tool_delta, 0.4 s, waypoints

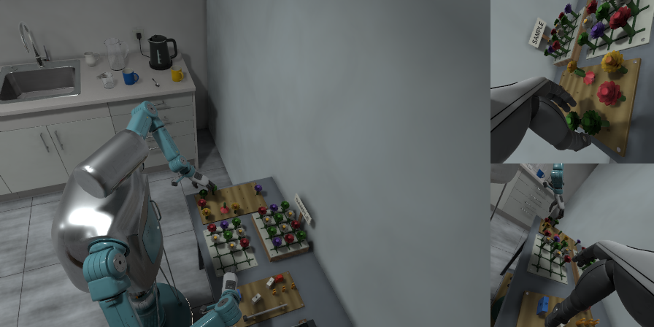R 16 1231 567, 3 97 26, 10 -26 96, 96, tips 15 -12 123, 21 106 124, 4 106 125. L -135 1327 1141, 6 96 28, -98 0 21, 54, tips 15 -12 124, 21 -81 125, 4 -81 125. Base. Camera 1424, 5 70 71, 100 -6 0

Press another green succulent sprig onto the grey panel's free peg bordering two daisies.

R500500500500500502500t500500500i500500500 L507499526500500500493t500494500i500504500m501503500 B500500500
